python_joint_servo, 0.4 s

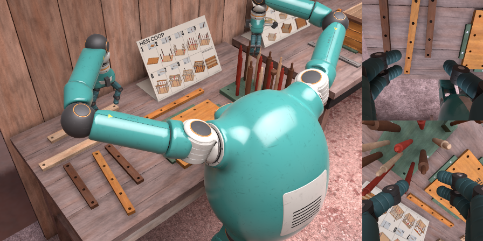R joints 97 85 -69 98 107 -99 -105, 441 -352 305, 0 0 -100, -78 62 0, 37, tips 0 -28 146, 12 27 147, -12 27 147. L joints 107 89 -79 104 -69 98 -45, 415 343 323, 1 1 -100, 9 -100 -1, 56, tips 0 37 146, 12 -36 147, -12 -36 147. Torso joints 481. Base. Camera -633 702 1179, 64 -41 -65, -54 -84 -1
right.servo_j([1.687, 1.488, -1.211, 1.717, 1.861, -1.731, -1.831])
right.gripper.move(0.037)
right.move_thumb(0.000, -0.028, 0.146)
right.move_index(0.012, 0.027, 0.147)
right.move_middle(-0.012, 0.027, 0.147)
left.servo_j([1.865, 1.554, -1.371, 1.818, -1.206, 1.706, -0.794])
left.gripper.move(0.056)
left.move_thumb(0.000, 0.037, 0.146)
left.move_index(0.012, -0.036, 0.147)
left.move_middle(-0.012, -0.036, 0.147)
torso.move(0.481)
base.move(0.000, 0.000, 0.000)

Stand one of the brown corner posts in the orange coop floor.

right.servo_j([1.649, 1.493, -1.235, 1.750, 1.839, -1.667, -1.828])
right.gripper.move(0.038)
left.servo_j([1.867, 1.554, -1.370, 1.819, -1.206, 1.708, -0.792])
left.gripper.move(0.055)
